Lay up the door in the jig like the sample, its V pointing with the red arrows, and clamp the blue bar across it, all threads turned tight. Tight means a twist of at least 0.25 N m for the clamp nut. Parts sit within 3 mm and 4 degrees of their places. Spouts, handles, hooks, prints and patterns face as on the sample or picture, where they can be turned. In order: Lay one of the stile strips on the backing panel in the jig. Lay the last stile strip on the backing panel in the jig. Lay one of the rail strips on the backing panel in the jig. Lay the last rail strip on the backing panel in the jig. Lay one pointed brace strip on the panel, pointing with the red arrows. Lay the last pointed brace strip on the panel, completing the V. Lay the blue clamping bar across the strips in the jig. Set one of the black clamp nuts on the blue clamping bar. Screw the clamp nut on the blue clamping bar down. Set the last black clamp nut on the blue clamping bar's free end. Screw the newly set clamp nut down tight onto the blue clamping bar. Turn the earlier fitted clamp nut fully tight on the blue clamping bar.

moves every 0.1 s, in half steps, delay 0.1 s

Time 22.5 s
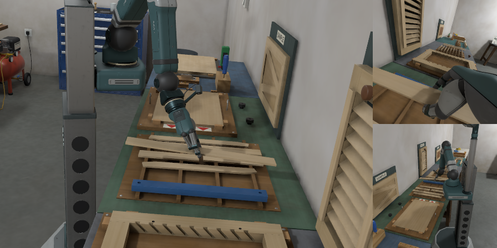C522 R524635532550587499498500400025t515519624i515574625m506545562e479508587

B495500514
B492500522
B489500530
R500498500 B487500537
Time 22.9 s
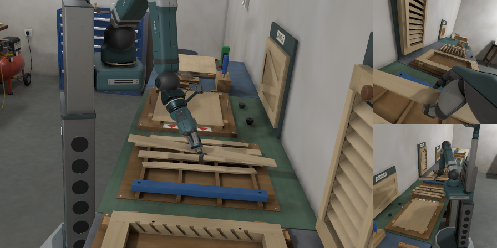C522 R526635535550587501502500400025t515519624i515574625m506545562e479508588

B485499544
R502500501 B482499551
B480499555
B478499560
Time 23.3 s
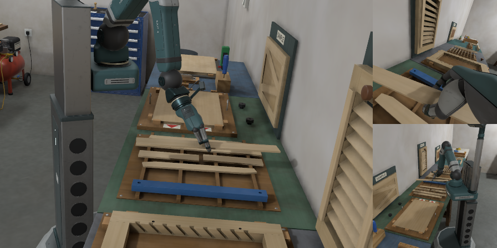C522 R532635546549587508515500401025t515519624i515574625m506545562e478508592

B477499566
B475498571
R499498502 B473498575
B472498576
